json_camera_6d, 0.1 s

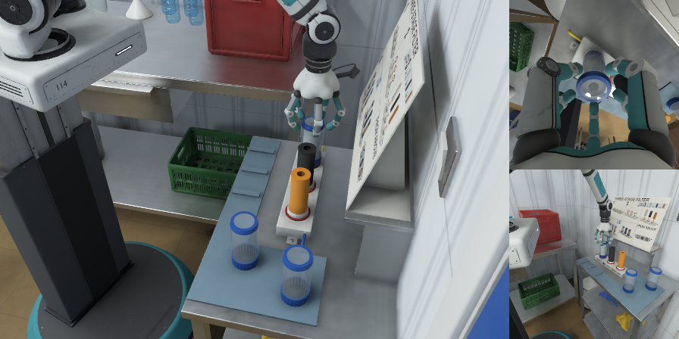R 145 -117 1135, 1 76 65, -57 54 -62, 67, tips 0 -41 146, 39 -13 147, 25 34 146, -25 34 146, -40 -13 146. Base. Camera 807, -1 -76 -65
{"arm": {"position": [0.145, -0.117, 1.135], "rotation": [0.824, 0.361, -0.436, -0.566, 0.539, -0.624], "gripper": 0.067, "thumb": [0.000, -0.041, 0.146], "index": [0.039, -0.013, 0.147], "middle": [0.025, 0.034, 0.146], "ring": [-0.025, 0.034, 0.146], "little": [-0.040, -0.013, 0.146]}, "base": [0.000, 0.000, 0.000]}

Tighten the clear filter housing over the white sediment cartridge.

{"arm": {"position": [0.145, -0.117, 1.135], "rotation": [0.986, 0.101, -0.130, -0.165, 0.642, -0.749], "gripper": 0.067, "thumb": [0.000, -0.041, 0.146], "index": [0.039, -0.013, 0.146], "middle": [0.024, 0.034, 0.147], "ring": [-0.025, 0.034, 0.146], "little": [-0.040, -0.012, 0.146]}, "base": [0.000, 0.000, 0.000]}
